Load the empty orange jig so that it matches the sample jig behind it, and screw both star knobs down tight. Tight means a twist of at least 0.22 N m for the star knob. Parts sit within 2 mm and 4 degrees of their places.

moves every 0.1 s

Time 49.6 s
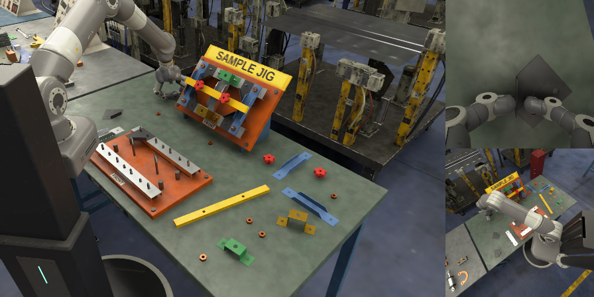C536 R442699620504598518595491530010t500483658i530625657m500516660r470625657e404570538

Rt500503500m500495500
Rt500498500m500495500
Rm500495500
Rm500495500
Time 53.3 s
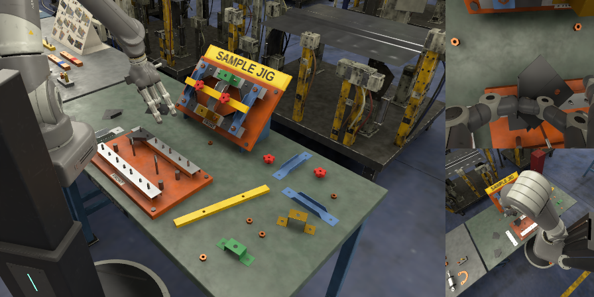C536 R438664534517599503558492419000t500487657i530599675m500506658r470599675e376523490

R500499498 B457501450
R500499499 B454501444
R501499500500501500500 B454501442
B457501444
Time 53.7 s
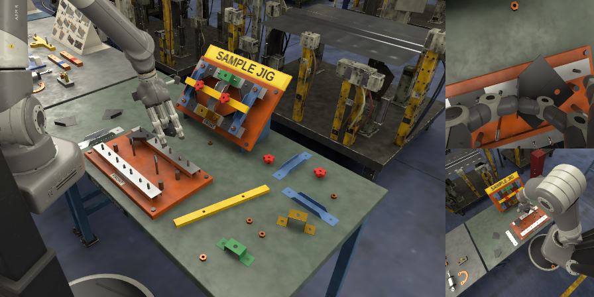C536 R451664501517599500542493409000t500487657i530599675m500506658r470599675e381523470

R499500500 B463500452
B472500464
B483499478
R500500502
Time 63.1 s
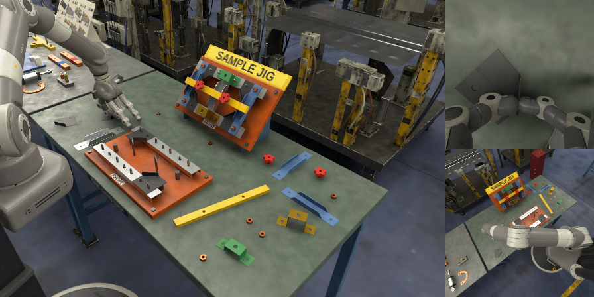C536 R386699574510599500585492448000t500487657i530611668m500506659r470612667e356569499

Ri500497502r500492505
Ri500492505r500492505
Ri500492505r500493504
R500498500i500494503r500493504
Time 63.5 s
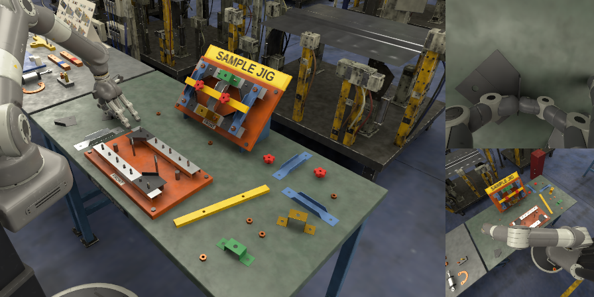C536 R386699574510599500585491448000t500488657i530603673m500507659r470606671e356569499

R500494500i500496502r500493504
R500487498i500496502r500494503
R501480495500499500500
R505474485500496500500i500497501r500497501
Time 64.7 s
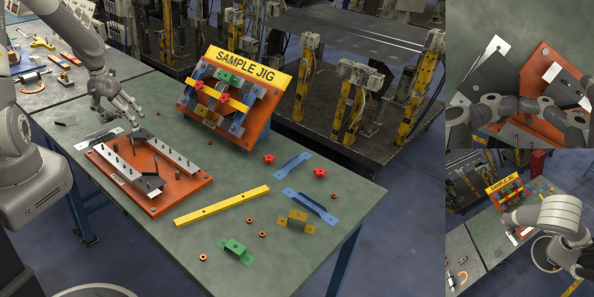C536 R402673528512599504598489482000t500488657i530596676m500507659r470595676e365530468

R522498439499488500500
R518502440499489500500
R514505444499491500500
R510509455499494500500
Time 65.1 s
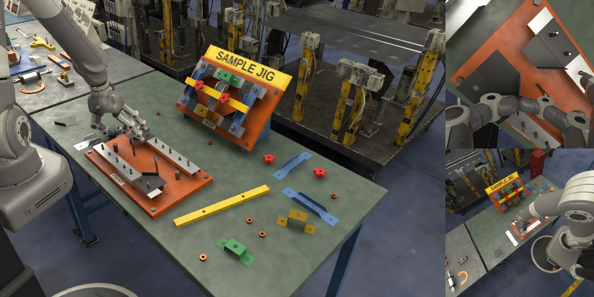C536 R410674502511599506599489498000t500488657i530596676m500507659r470595676e374522455

R506512471499496499500
R503511485
hold
hold
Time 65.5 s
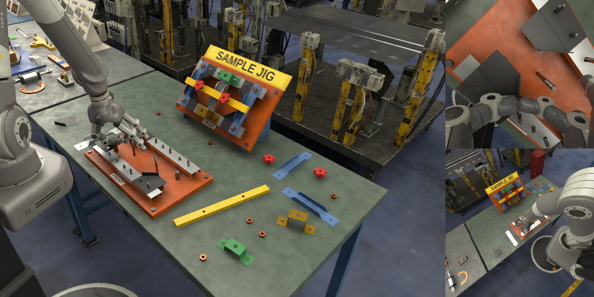C536 R411678497512599505599488500000t500488657i530596676m500507659r470595676e377522455

hold
hold
hold
hold
R499500500
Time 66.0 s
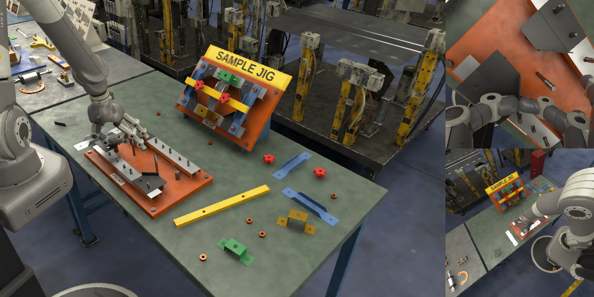C536 R411678497512599505599488500000t500488657i530596676m500507659r470595676e376522455

hold
hold
hold
R500501500500500502500
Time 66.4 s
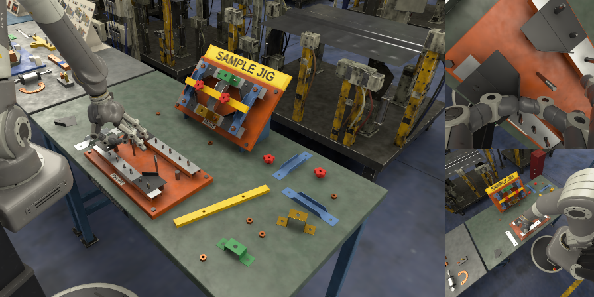C536 R411678497511599505599489500000t500488657i530596676m500507659r470595676e376522455

R500502500501500504500
R501503499501500504500
R500503499500499504500
R499505500500499503500
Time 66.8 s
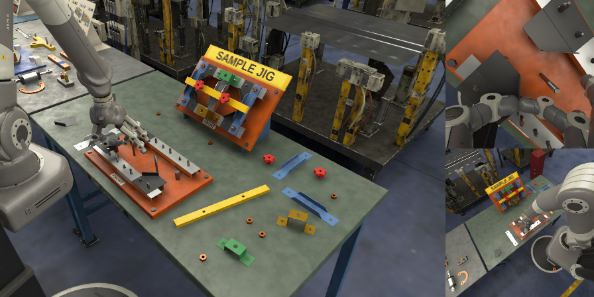C536 R411679497506600505600494501000t500488657i530596676m500507659r470595676e381522455

R500508500500500502500
R500510499
R500511499
R500511500
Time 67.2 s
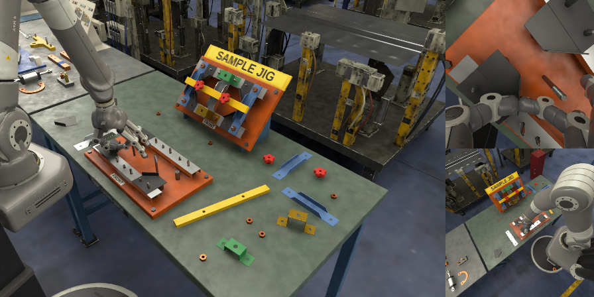C536 R411684497505600505600495501000t500488657i530596676m500507659r470595676e384525459

R500509500
R500505500
R500501499
hold
hold
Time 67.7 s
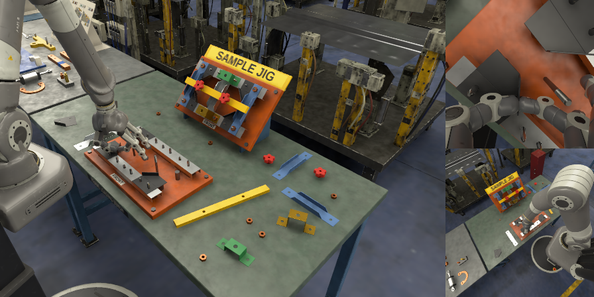C536 R411686497505600505600495501000t500488657i530596676m500507659r470595676e386526461

R500501500t500506496m500489493
Rt500501500m500499500
Rt500498500m500501500
Rt500497500m500502500
Rt500496500m500503500
R500500500t500495501i500508496m500507500r500508496
Rt500494501i500517491r500517491
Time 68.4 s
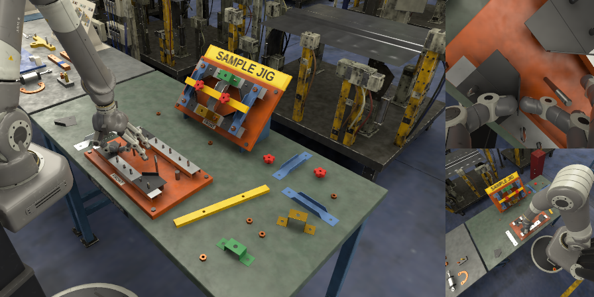C536 R411686497504600505600495501004t500484656i530597675m500511660r470597675e386526461

Rt500494501i500517490r500517490
Rt500495502i500516489r500516489
Rt500496502i500513490r500514490
R500495500i500510492r500510492
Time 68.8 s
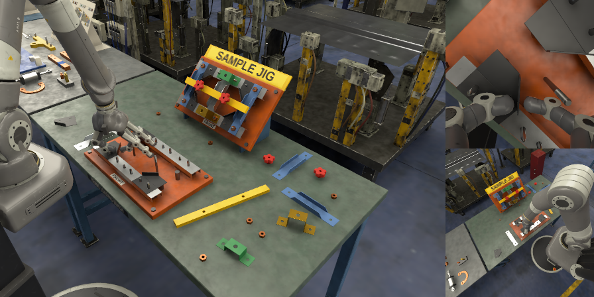C536 R411686497504600505600496501013t500480657i530619662m500516660r470619662e386526461

R500484500r500506495
R497478503500499500500t500502500
R491479508499496500500t500504500r500505496
R482486519498491499500i500501499
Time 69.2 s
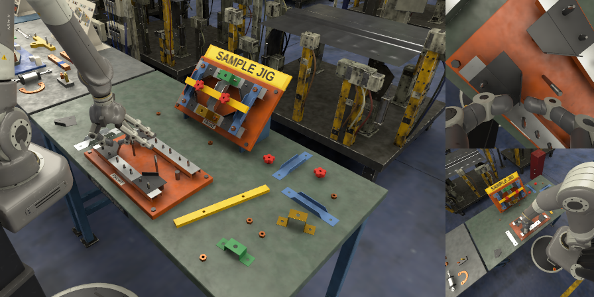C536 R409678498504600505600496503013t500479658i530624658m500516660r470623659e381522455

R470492531498486499500t500503500r500502498
R461497539497482499500t500497500m500505500
R457501543497480498500
R455504543497480498500
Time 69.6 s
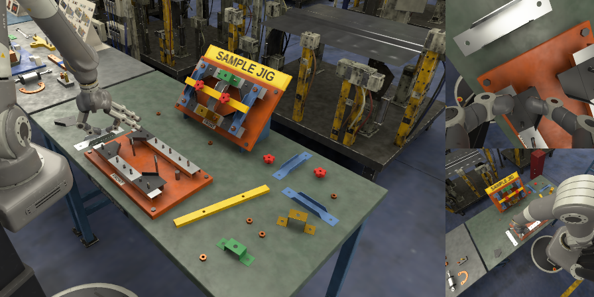C536 R393676514506600503596494529016t500479658i530625657m500519660r470625657e372525460

R453506543497479499500
R453507542497479499500
R453507541498478498500
R452508540498478497500
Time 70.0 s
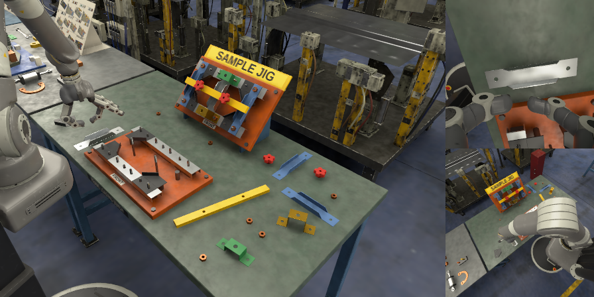C536 R372679532508600500581493558019t500478658i530625657m500521660r470625657e362532471

R450510538498478497500
R450511536499477497500
R449512534499477497500
R450513532499477497500
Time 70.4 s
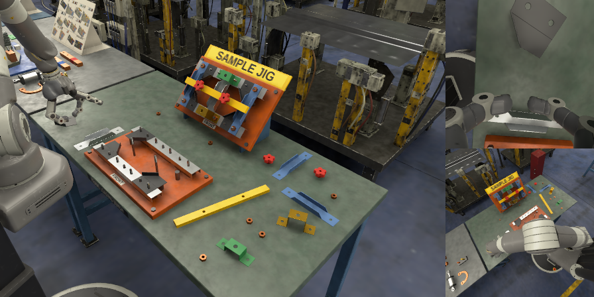C536 R350684547514599500556492583020t500478658i530625657m500521660r470625657e351544480

R451515530500478497500
R461516524500482498500
R474516514501488499500
R487512507501493499500
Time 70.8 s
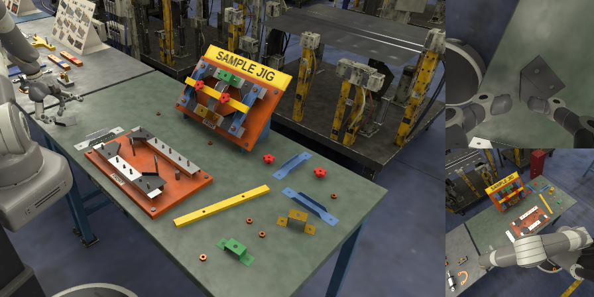C536 R332691557517599503531492595020t500478658i530625657m500521660r470625657e342555486

R496505503
hold
hold
hold
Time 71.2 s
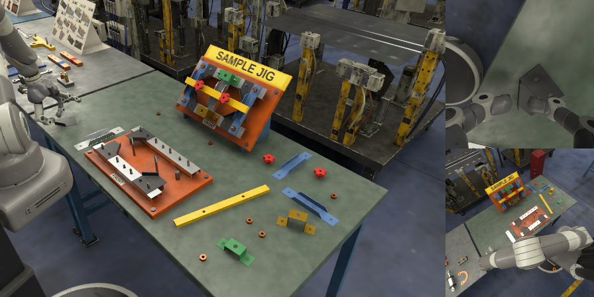C536 R331692558517598504529491595020t500478658i530625657m500521660r470625657e341556487

hold
R501506501
R502513502500501501500
R502514502
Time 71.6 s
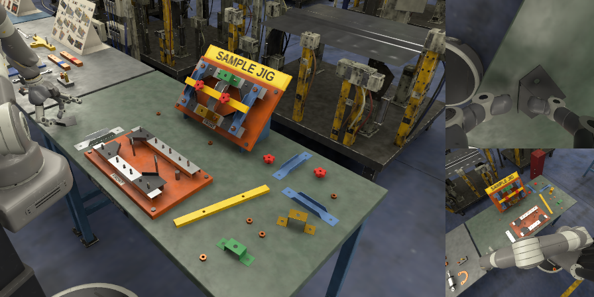C536 R331695559517598504529491595020t500478658i530625657m500521660r470625657e341558488

R501511502
R501508500
R501505500t500506499m500496500
R501502500t500507499m500495500
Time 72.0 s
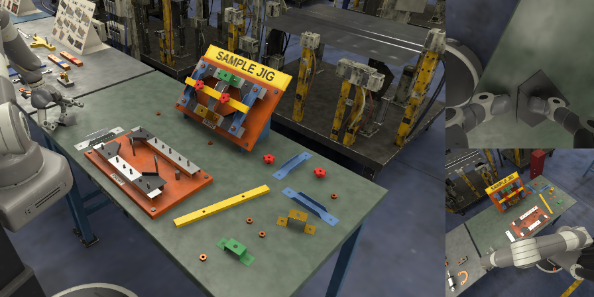C536 R332699559517599504530491595018t500479658i530625657m500520660r470625657e341561490

Rt500506500m500495500
Rm500495500
Rt500503500m500495500
Rt500503500m500495500
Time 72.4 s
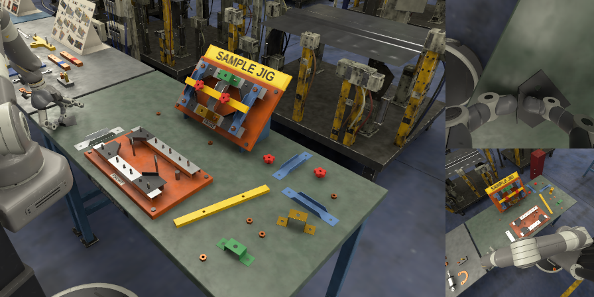C536 R332699559516599504530491595006t500485658i530625657m500513660r470625657e341561490

Rt500504500m500495500
Rt500499500m500495500
Rt500501498i500499501m500497498r500499501
Rt500507495i500494505m500489493r500494505
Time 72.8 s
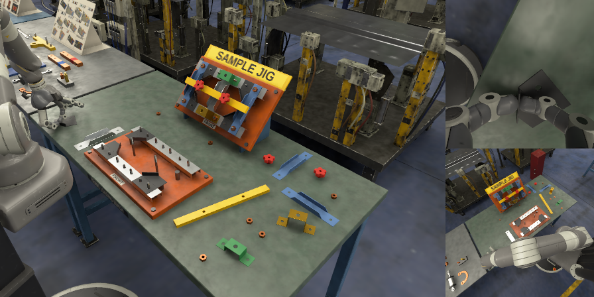C536 R332699559516599504530491595000t500486658i530624657m500508659r470624657e341561489

Rt500513492i500493506m500483487r500493506
Rt500513492i500492506m500482487r500492506
Rt500513493i500492506m500481488r500492506
Ri500492506r500492506
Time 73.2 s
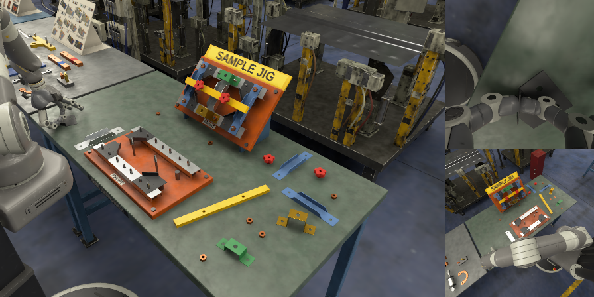C536 R332699559516599504530491595000t500488657i530614665m500508658r470614665e341561490

Ri500492505r500492505
Rt500512492i500492505m500480487r500492505
Ri500492505r500492505
Ri500492505r500492505
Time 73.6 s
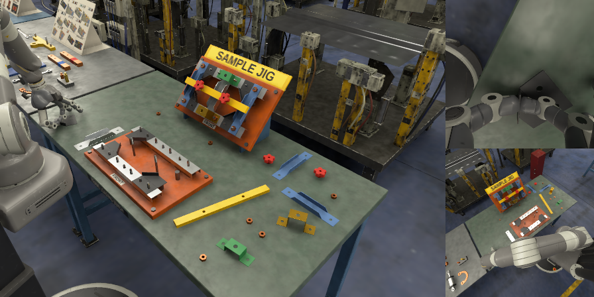C536 R332699559516599504530491595000t500489657i530608670m500508659r470604672e341561489

R500499499i500492505r500492505
R500496499i500492505r500494503
R501492499
R505485497500501500500
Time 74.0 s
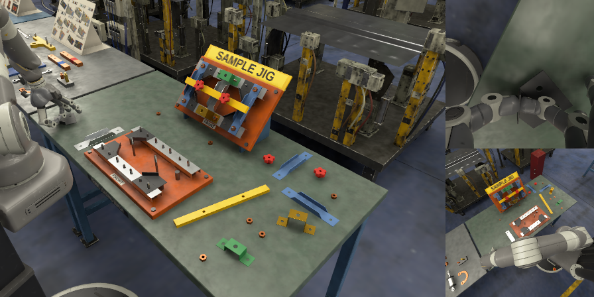C536 R332696559516599504530491595000t500489657i530600674m500508659r470597676e341559489

R511480494500503500500r500498500
R524476486499506500500
R536474478499510500500
R545475472500513500500
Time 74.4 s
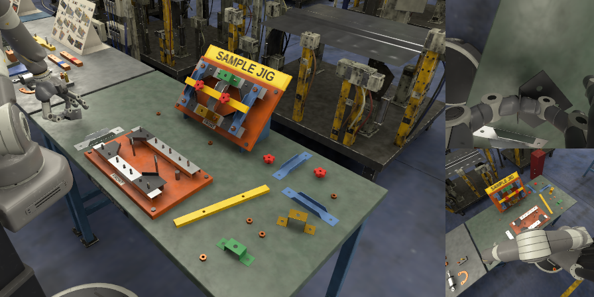C536 R344686552517599503540491591000t500489657i530599675m500508659r470595676e346549483

R549478468499514500500
R551481468499515500500
R550482469499515500500
R551483468499515499500
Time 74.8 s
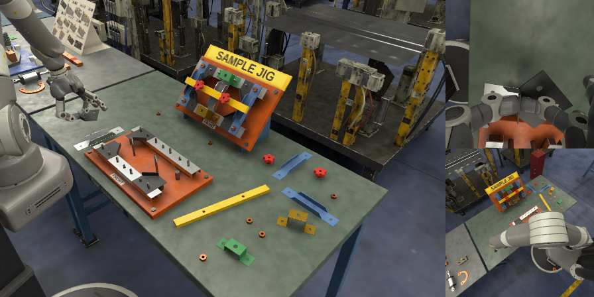C536 R367678538516599499560491580000t500489657i530599675m500508659r470595676e356537474

R551483467499515499500
R552485467499514500500
R552486468499514500500
R553487468498515500500
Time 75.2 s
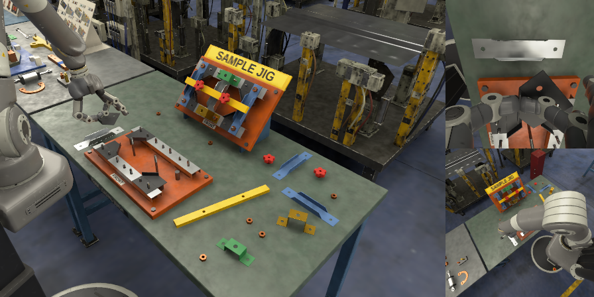C536 R390671524515599495576492565000t500489657i530599675m500508659r470595676e366528466

R552489468499515500500
R553491468499515500500
R554492468499515500500
R554495468499515499500
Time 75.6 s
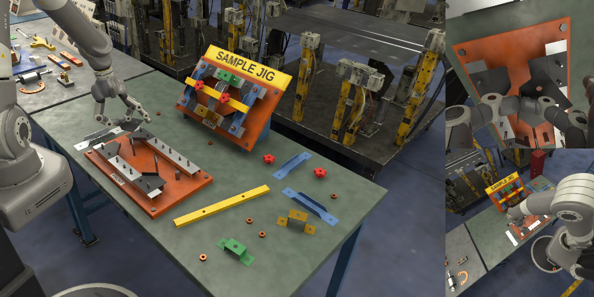C536 R413667510513599491589493546000t500489657i530599675m500508659r470595676e375524460

R553497468499514499500
R553499468499515500500
R553501467500515500500
R553505466500515500500
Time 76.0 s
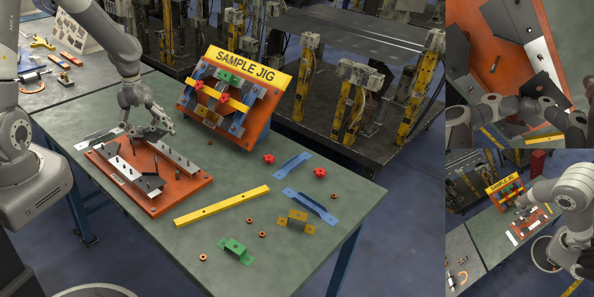C536 R437668496510599488597493525000t500489657i530599675m500508659r470595676e385524458

R551508466499515499500
R547512468499514499500
R541516472500512499500
R528519480500508500500
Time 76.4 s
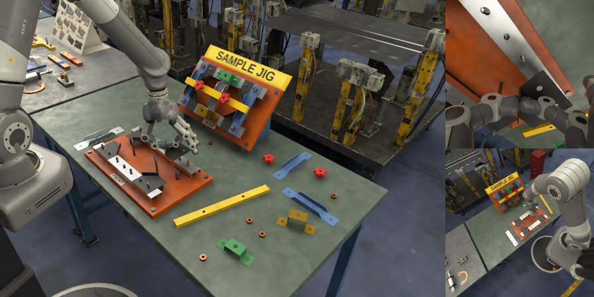C536 R457674483507599485600494505000t500489657i530599675m500508659r470595676e396528462

R515518489500505500500
R505511496
R501503499
R500499499
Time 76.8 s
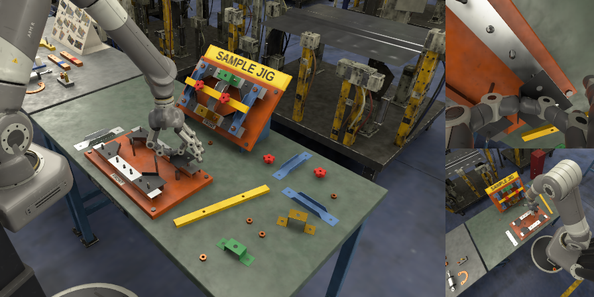C536 R459678482506599485600494502000t500489657i530599675m500508659r470595676e401532465

hold
R500500500500500499500
R499503500499500499500
R498506500498500500500
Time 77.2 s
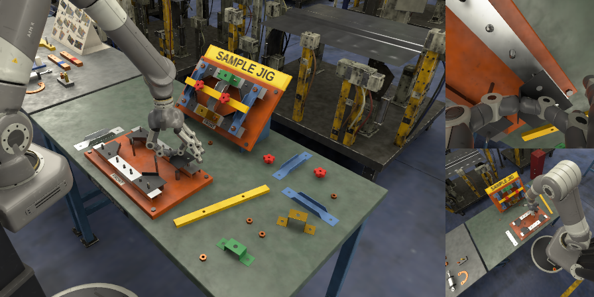C536 R459679481507598484600493502000t500489657i530599675m500508659r470595676e401532465

R499509501
R500510501
R500510500
R500509500
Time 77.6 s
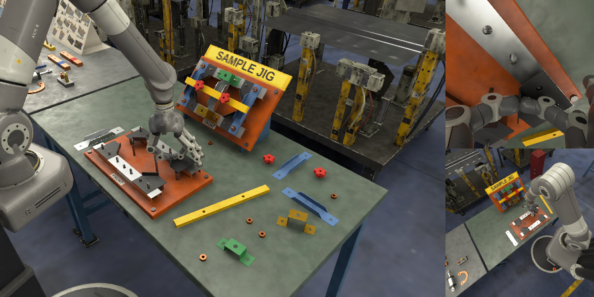C536 R459683482507598483600494502000t500489657i530599675m500508659r470595676e402535468

R500509500
R500509499
R500505500
R500501500
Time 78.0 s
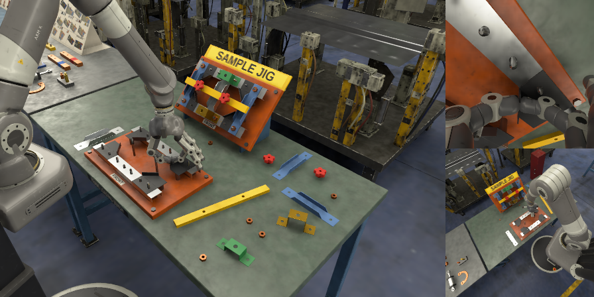C536 R459686482507598483600493502000t500489657i530599675m500508659r470596675e403536470

hold
hold
R500501500500500501500t500509494m500485491r500499501
Rt500503498m500494497
Rt500499500m500501500r500499500
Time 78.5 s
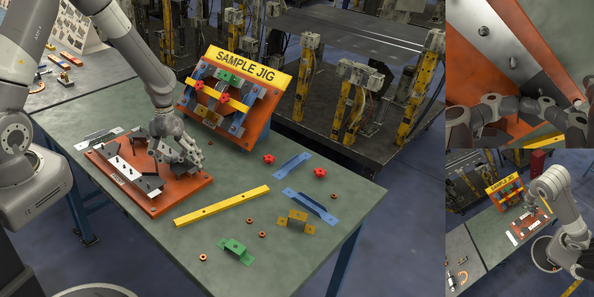C536 R459686482507598483600493502000t500488657i530599675m500508659r470596675e403537470

Rt500498500m500502500r500499500
Rt500497500m500503500
Rt500496500m500504500
hold
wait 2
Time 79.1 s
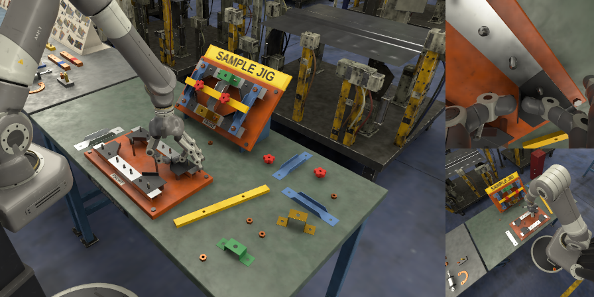C536 R459686482507598483600493502007t500483657i530599675m500513659r470597675e403537470

hold
R500499500
R500489500r500499501
R501479499t500501500
R507477498501498501500t500501500i500509494m500501500r500510495
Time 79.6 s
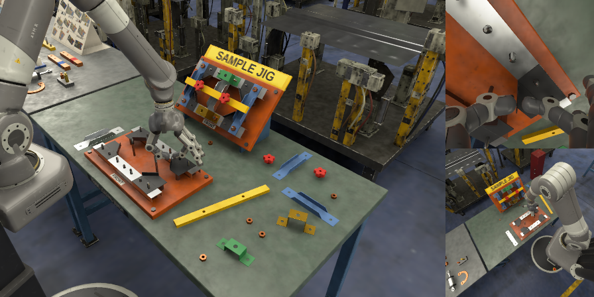C536 R459680482507598483600494502007t500483657i530600675m500513659r470596675e402534467

R515481496501494501500t500499500i500514491m500502500r500517491
R531487494501489501500i500519487m500502501r500516490
R544491492502484501500i500515489r500516489
R553496491503481502500i500511492r500513490
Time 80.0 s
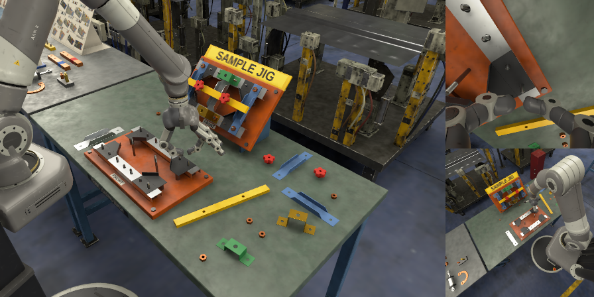C536 R474675479508599487597495522009t500482657i530619661m500515660r470617663e408532461

R558498492504479502500i500506495
R561498494504479502500r500505496
R562498496503479502500i500502498
R561499498503479503500
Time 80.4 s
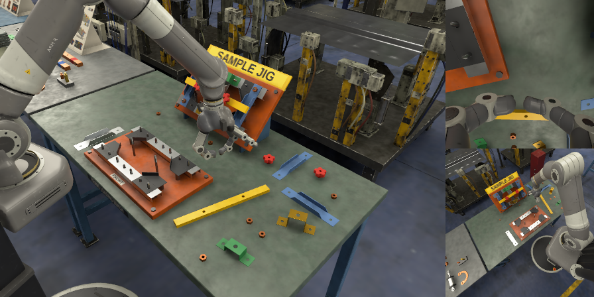C536 R501674478506600494586498552010t500482657i530624657m500515660r470625657e426538455

R561499500503479503500
R561498502503479502500t500500501
R560497504503479502500
R554499507502481502500
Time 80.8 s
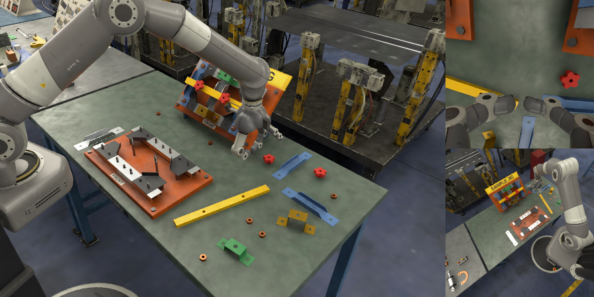C536 R527673479502600499565499576010t500482658i530625657m500515660r470625657e444552450

R547502508502483502500
R533506507501488501500
R520508505501493500500
R508506503501496500500
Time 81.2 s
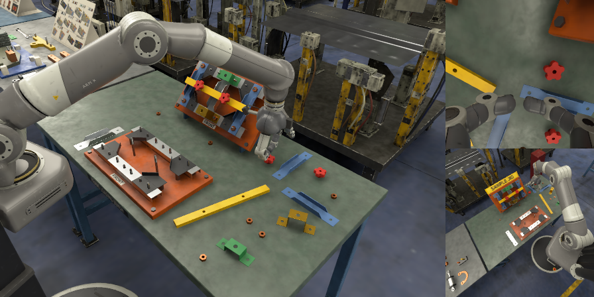C536 R540676482500600500552500586010t500482658i530625657m500515660r470625657e455568449

R502502501
hold
hold
hold
Rt500493507i500496503m500508507r500496503
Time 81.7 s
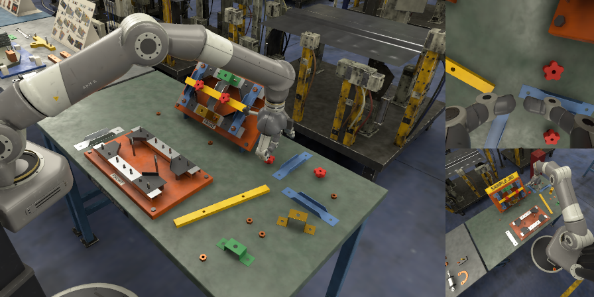C536 R540676482500600500551500586010t500482658i530625657m500515660r470625657e455569449

Rt500472519i500486511m500529518r500486511
Rt500447521i500475517m500556520r500475517
Rt500440511i500473516m500563509r500473516
Rt500455501i500479511r500479511
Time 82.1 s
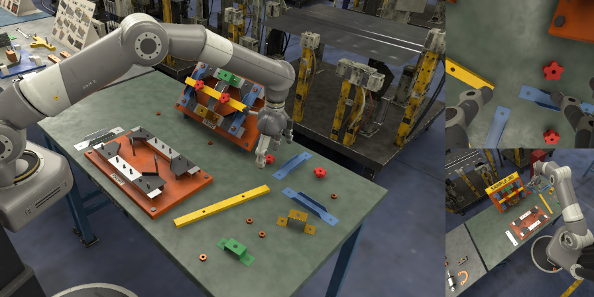C536 R540676482500600501551500586109t500436681i530602673m500569682r470601673e455569449

hold
Rt500486496m500508498
hold
Rt500494498
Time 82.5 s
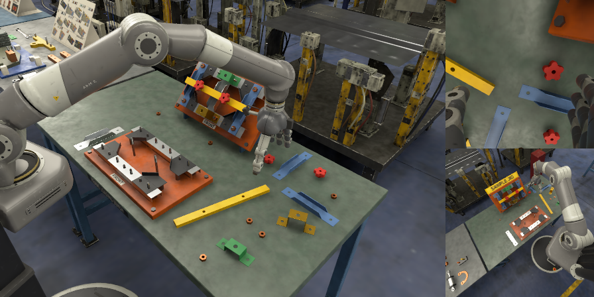C536 R540676482500600500551500586152t500410677i530591678m500591678r470591678e455569449

B505500491
B513500475
R502501499 B522499458
B528499445
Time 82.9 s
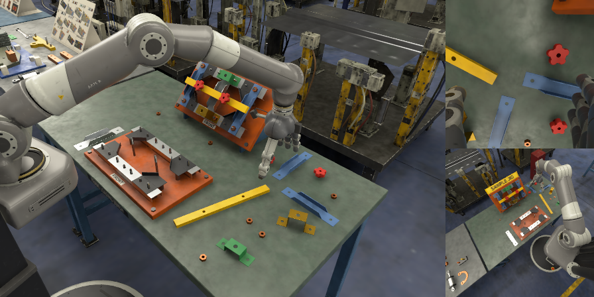C536 R548676475500600500557500582152t500407676i530591678m500591678r470591678e461569447

R501501498500501500500 B532498440
R500500500 B532498440
B528499448
B521499461
